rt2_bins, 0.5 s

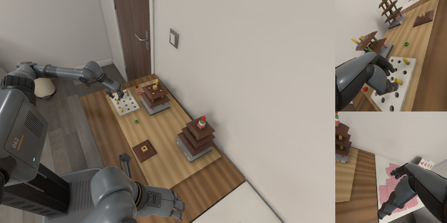R 561 -341 1095, 0 -1 -100, 96 -30 0, 96, tips 17 -13 122, 29 106 123, 6 107 125, -18 107 121. L 424 359 884, 2 0 -100, -92 38 -2, 29, tips 16 -23 124, 26 -70 125, 6 -69 124, -13 -40 66. Base. Camera 530 -440 1664, 19 61 -77, 97 -24 5

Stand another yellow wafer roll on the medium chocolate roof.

0 128 128 128 128 128 128 0 128 128 128 128 128 128 128 128 128 128 128 128 129 130 119 128 130 128 204 128 123 128 128 132 128 128 131 128 128 128 128 128 128 128
